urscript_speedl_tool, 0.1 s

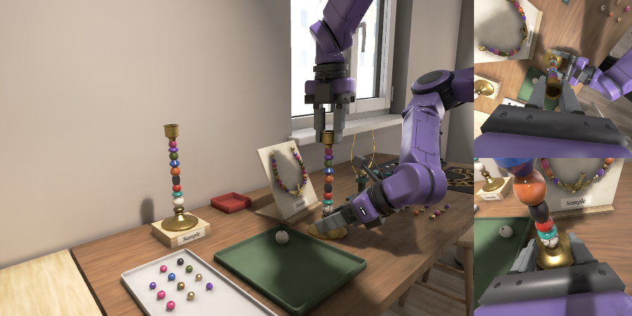R 198 304 659, -66 56 51, 61 0 79, 61. L 197 107 660, 0 100 1, 82 0 -57, 29. Base. Camera 332, -1 22 98, 100 5 0

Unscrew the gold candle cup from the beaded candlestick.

speedl(in_tool([0.000, 0.000, 0.000, 0.00, 0.00, 0.00]), a=5) # right
rq_move(92) # right
speedl(in_tool([0.001, -0.004, -0.001, 0.02, 0.08, 0.01]), a=5) # left
rq_move(134) # left
set_base([0.000, 0.000, 0.00])
